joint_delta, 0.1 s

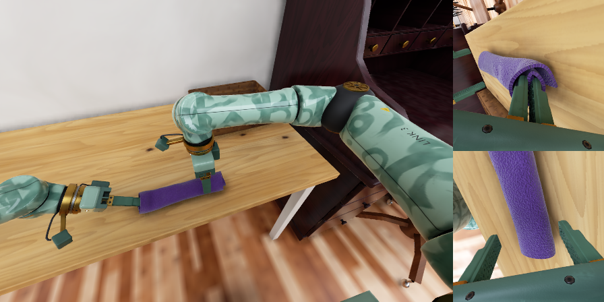R joints 103 18 -92 98 122 -105 22, 488 -25 849, -1 1 -100, 100 3 -1, 78. L joints 99 64 -112 109 152 -41 173, 473 165 814, 4 -82 -57, 40 54 -74, 4. Torso joints 205. Base. Head -14 46. Camera 206 -20 1238, 68 -17 -72, -25 -97 0

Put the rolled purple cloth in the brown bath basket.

R498497502498496498486500 L501500499500500500502496 B500500500 E501500
